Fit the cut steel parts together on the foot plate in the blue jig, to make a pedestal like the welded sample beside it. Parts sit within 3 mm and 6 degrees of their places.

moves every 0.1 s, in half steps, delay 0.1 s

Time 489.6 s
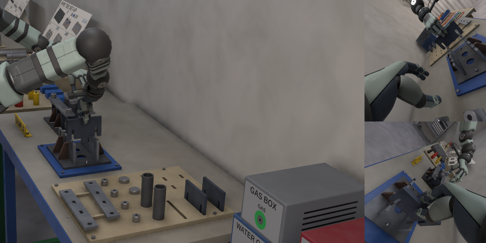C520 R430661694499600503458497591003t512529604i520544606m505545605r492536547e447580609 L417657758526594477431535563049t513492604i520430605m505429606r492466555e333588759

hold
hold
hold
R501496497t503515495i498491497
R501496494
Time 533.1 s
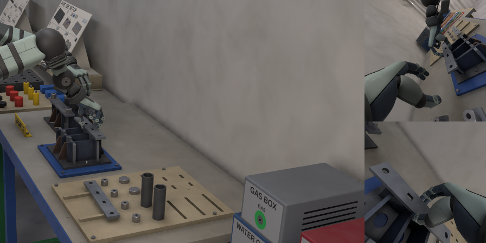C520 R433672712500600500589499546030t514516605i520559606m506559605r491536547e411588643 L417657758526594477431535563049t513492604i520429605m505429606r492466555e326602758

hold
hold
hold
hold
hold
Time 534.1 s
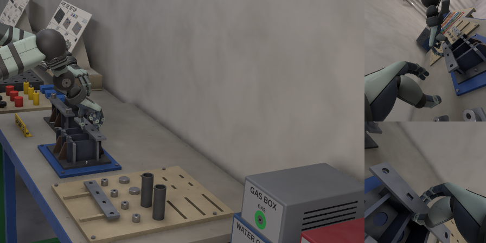C520 R433673711500600501588500547030t514516605i520559606m506559605r491536547e412588642 L417657758526594477431535563049t513492604i520429605m505429606r492466555e326602758

R498502497t501526492i498487496m499487496
R498506497
R497508499
R499508498
hold
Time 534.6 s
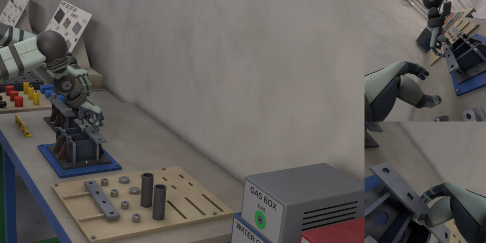C520 R433675711499600502588500547030t513516605i520559605m506559606r491536547e412590642 L417657758526594477431535563049t513492604i520429605m505429606r492466555e326602758

hold
R498498497t501520495i499490497m499490497
Rt500507499i500497499m500497499
Rt500499500i500501500m500501500
hold
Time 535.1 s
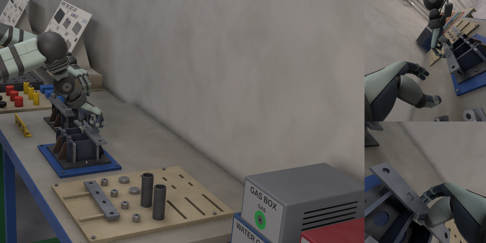C520 R433675711499600502588500547031t513516605i520560605m505559606r491536547e413590642 L417657758526594477431535563049t513492604i520429605m505429606r492466555e326602758

R498496497t500499500
R498492497t500499500i500501500m500501500
R501478490t500497500i500503500m500503500
R504464476t500494500i500507500m500508499r500499502
R510460444500502500500t499493500i500509500m500510499r500499504e514480444
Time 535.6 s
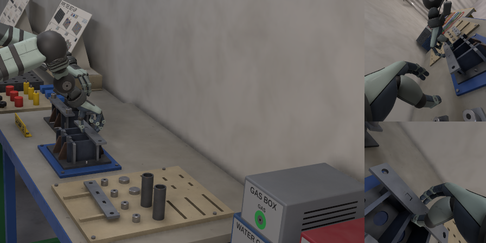C520 R434673710499600502588500547036t513513605i520562605m505562606r491536547e413589641 L417657758526594477431535563049t513492604i520429605m505429606r492466555e326602758

R516468409t499492500i500510500m500510499
R525484385498502501500t499495500r501499505
R529498373r501499504
R527510374500502500500r500499504
R525514375500504500500e508526377
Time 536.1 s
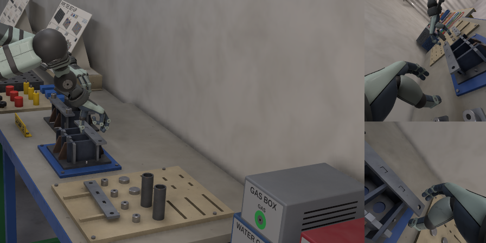C520 R439667686499600501589500546056t512505605i520573606m505574605r492534553e417584617 L417657758526594477431535563049t513492604i520429605m505429606r492466555e326602758

R527516374497504499500r500500502
R527516374t500501500
R525516375499502498500
R525516375500504500500
R525524375
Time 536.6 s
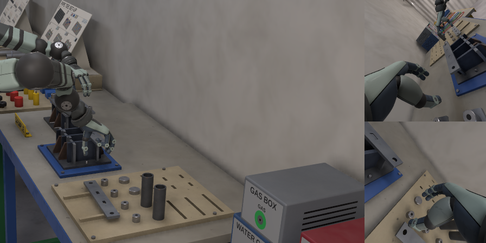C520 R446672653500600501590500544056t512505605i520574606m505574605r492534555e414593581 L417657758526594477431535563049t513492604i520429605m505429606r492466555e326602758

R526532380497502499500
R520544397497502499500
R517554421
R509552454499502498500
R502542480
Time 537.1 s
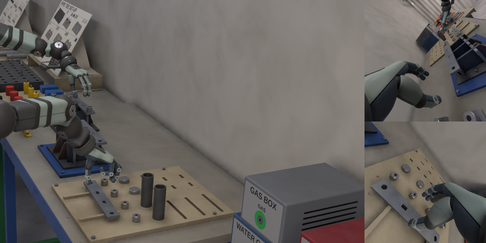C520 R452683624499600500591501542056t512505605i520574606m505574605r492534555e399615555 L417657757526594477431535563049t513492604i520429605m505429606r492466555e327602758

R498522494
hold
hold
hold
hold
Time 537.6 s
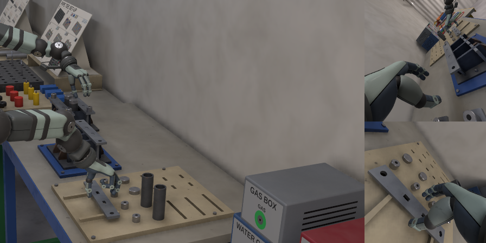C520 R453689621500600500591501541056t512505605i520574606m505574605r492534555e397617554 L417657758526594477431535563049t513492604i520429605m505429606r492466555e327602758

hold
R496496505
hold
hold
hold
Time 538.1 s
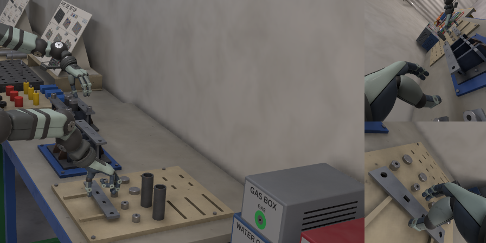C520 R453689622500600500591500541056t512505605i520574606m505574605r492534555e398617554 L417657758526594477431535563049t513492604i520429605m505429606r492466555e327602758

R497506499t500502500i500497500m500496500
R497514499t500504500i500496500m500495500
R497518499i500496500m500495500
R496516500t500504500i500496500m500495500
Rt500504500i500495500m500495500
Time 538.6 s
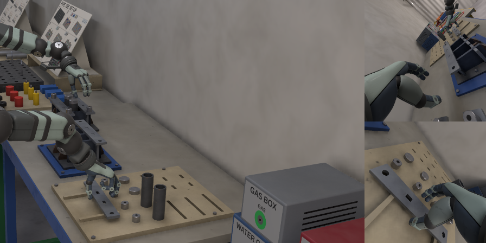C520 R453691622500600500591500541050t512508605i520570606m505570605r492534555e398616555 L417657758526594477431535563049t513492604i520429605m505429606r492466555e327602758

R497500499t500504500m500495500
Rt500504500i500495500m500495500
Rt500504500i500495500m500495500
Rt500504500i500494500m500495500
Rt500504500i500494500m500495500
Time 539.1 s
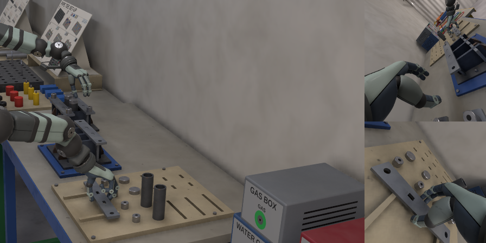C520 R453693622500600500591500541037t512513605i520564606m505562605r492534555e399616555 L417657758526594477431535563049t513492604i520429605m505429606r492466555e327602758

Rt500505500i500494500m500501500
Rt500505499i500497499m500498499
Rt501515497i499493498m500493498r500500498
Rt502523494i498488497m499488496
Rt502525493i498486497m499487496r500500497
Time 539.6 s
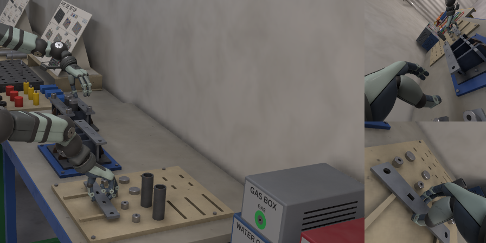C520 R453693622500600500591500541032t512516605i520561606m506561605r492534555e399616555 L417657758526594477431535563049t513492604i520429605m505429606r492466555e327602758

R496494500t502525492i498485496m499486495
R495476503r500500498
R493452511500500500500r500500498
R481432538t503526492i499486496r500500498
R465424565500498500500
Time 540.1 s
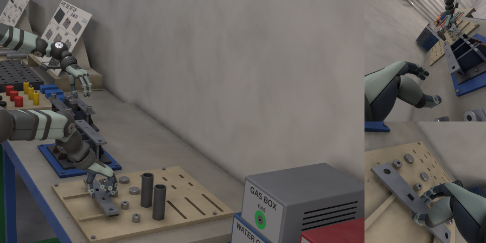C520 R452689623499600500591501541030t512517604i519560605m505560605r492534552e398616555 L417657757526594477431535563049t513492604i520429605m505429606r492466555e326602758

R453432591r500500498e557418568
R448446606500498500500e565406599
R444460613e562408622
R442466614500498500500t502526492r500501498
R440470616
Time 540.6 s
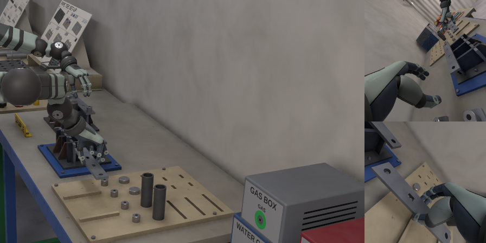C520 R441673647500600500590500543030t513517604i520560605m505560605r492534549e412596575 L417657758526594477431535563049t513492604i520429605m505429606r492466555e326602758

R442468614500498500500
R442468614
R441470613500498500500r500501499e487466638
R442474614
R443484612503496501500
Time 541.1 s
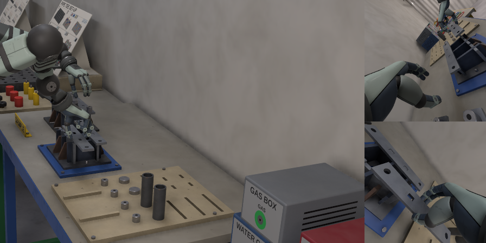C520 R427666678500600499589500545030t513517604i520560605m505559605r492535547e415579615 L417657758526594477431535563049t513492604i520429605m505429606r492466555e326602758

R450502600
R458520580
R473532548
R488534519
R498520501
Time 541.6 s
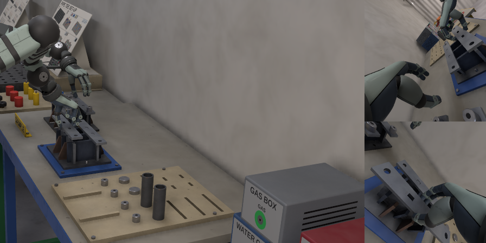C520 R415669702500600500589500546030t513517604i520560605m505559605r492536547e408580642 L417657758526594477431535563049t513492604i520429605m505429606r492466555e326602758

hold
hold
hold
hold
R499496498
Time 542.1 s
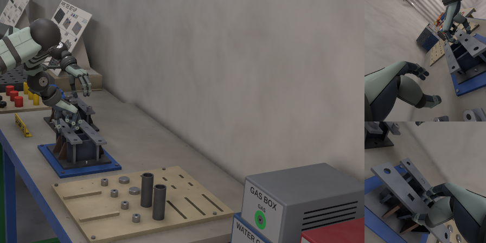C520 R415672703500600500589500546030t513517604i520560605m505559605r492536547e408582643 L417657758526594477431535563049t513492604i520429605m505429606r492466555e326602758

R500498496
Rt501526492m500487496
hold
hold
hold
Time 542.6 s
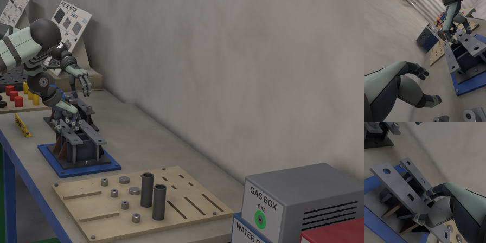C520 R415673702500600500589500546030t512517604i520560605m505560605r492536547e408582643 L417657758526594477431535563049t513492604i520429605m505429606r492466555e326602758

hold
hold
R501496497498502497500
R501498497495504496500
R499498498498504497500
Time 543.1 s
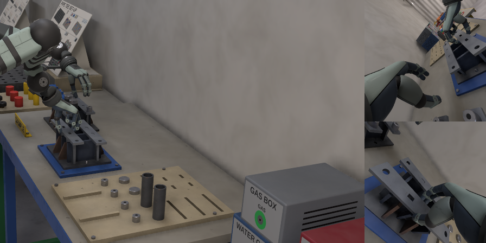C520 R415673702501600500589500546030t511517604i520559605m505560606r492536547e407582644 L417657758526594477431535563049t513492604i520429605m505429606r492466555e326602758

R499498498499502498500
R499502498
R498506497
R498508497
R498508497
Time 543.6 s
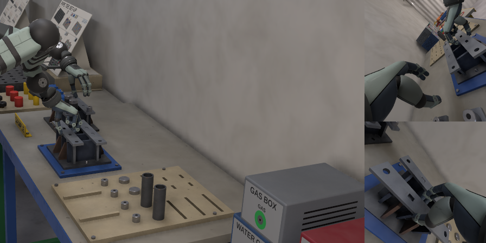C520 R415674702502600498590499544030t511517604i520559605m505560606r492536547e407583646 L417657758526594477431535563049t513492604i520429605m505429606r492466555e326602758

hold
hold
R499500498t503520495i499490497m499490496
Rt501507499i500496499m500496499
R498498497t500499500i500501500m500501500
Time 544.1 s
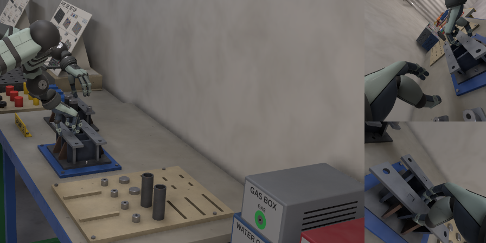C520 R415675703502600498590499544030t511517604i520559605m505560606r492536547e407583647 L417657758526594477431535563049t513492604i520429605m505429606r492466555e326602758

Re506510498
Ri500501500m500501500
R501494497t500500499i500501500m500501500
R504478491t500498500i500503500m500503500
R510460482t500495500i500507500m500507500r500499502
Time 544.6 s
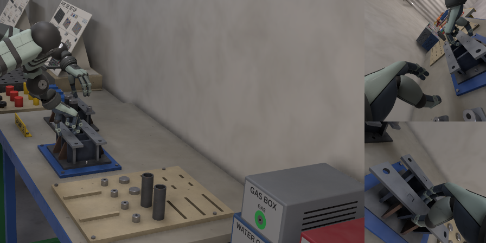C520 R415675702502600498590499544035t511514604i520561605m505562606r492536547e407584646 L417657758526594477431535563049t513492604i520429605m505429606r492466555e326602758

R531450459500502500500t501492500i500509500m500509499r500499504
R556450434500504500500t501495500r500499504
R572460415500504500500r500499505
R581474404501504502500m500501500r500499505
R585482402501506502500e527516377
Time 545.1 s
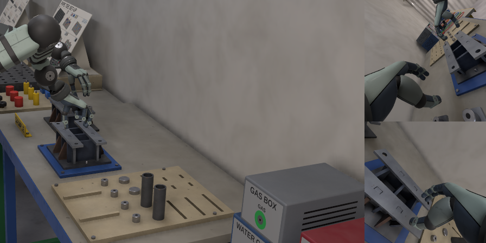C520 R426664690502600498591499542050t512508604i520570605m506571605r492535551e411577628 L417657758526594477431535563049t513492604i520429605m505429606r492466555e326602758

R585488402500506500500e520526381
R585490402500506500500r500500501e509528386
R583490403500506500500e499530394
R583488403500506500500e491532404
R583488403500506500500e487534416
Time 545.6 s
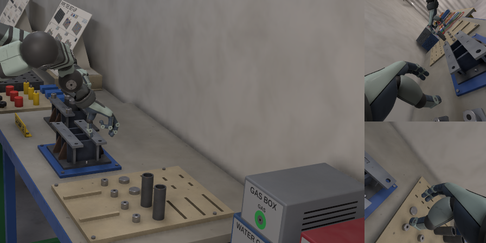C520 R447661666501600499593500538051t512508604i520571605m506571605r492534555e415583595 L417657758526594477431535563049t513492604i520429605m505429606r492466555e326602758

R583490403500504500500
R583492403500504500500
R583496403500506500500
R581504407500506500500
R571520418
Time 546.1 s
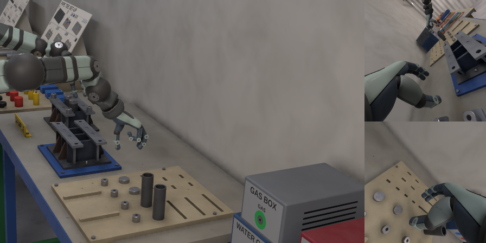C520 R473659637499600499595501533051t512508604i520571605m506571605r492534555e411592576 L417657758526594477431535563049t513492604i520429605m505429606r492466555e326602758

R556536434499504498500
R532542461
R511538484
R501522497502500499500
hold
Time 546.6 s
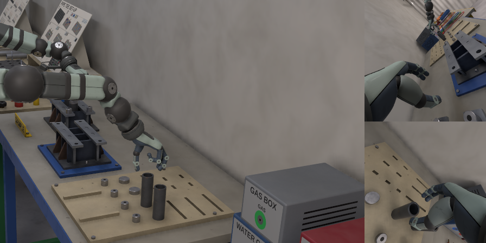C520 R486669622499600499595501530051t512508604i520571605m506571605r492534555e412597573 L417657758526594477431535563049t513492604i520429605m505429606r492466555e326602758

R496498500
hold
hold
hold
hold
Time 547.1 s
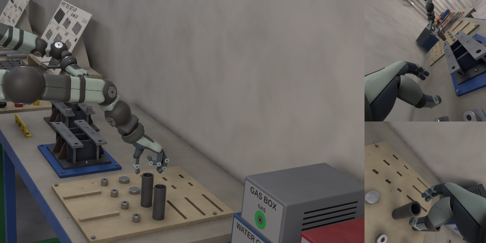C520 R486670622500600500595501530051t512508604i520571605m506571605r492534555e412598573 L417657758526594477431535563049t513492604i520429605m505429606r492466555e326602758

R495496503
hold
hold
hold
R496506500
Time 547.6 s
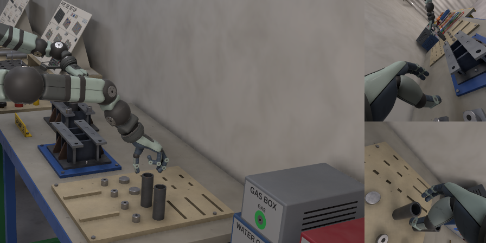C520 R486670622500600500595501530051t512508604i520571605m506571605r492534555e412598573 L417657758526594477431535563049t513492604i520429605m505429606r492466555e326602758

R496514500
R497518499
R497518499
R497514499
R496506500
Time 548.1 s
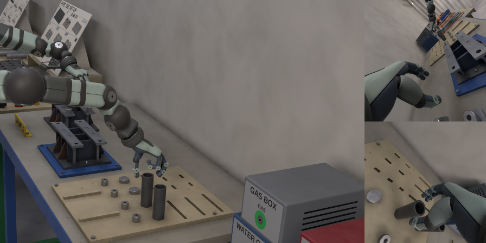C520 R486673622499600500595501530051t512508604i520571605m506571605r492534555e412599574 L417657758526594477431535563049t513492604i520429605m505429606r492466555e326602758

hold
hold
R497498499
hold
hold
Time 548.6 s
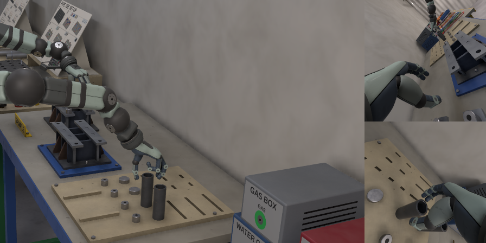C520 R485675622500600500595500530051t512508604i520571605m506571605r492534555e412599574 L417657758526594477431535563049t513492604i520429605m505429606r492466555e326602758

hold
Rt502514500i498492500m498493500
Rt502517501i500495501m497495502
Rt502517500i500489499m498490498
Rt501512500i500489499m499490498
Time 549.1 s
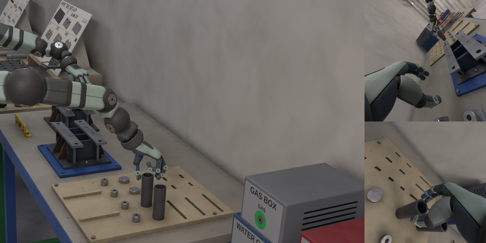C520 R486675622500600500595501530037t513516605i519566606m504567606r492534555e412599574 L417657758526594477431535563049t513492604i520429605m505429606r492466555e326602758

Rt502515498i499489498m500489497
Rt502521495i499489497m500490497
Rt502522495i499489497m500490496
Rt501522495m501489496
Rt500523494m501490496
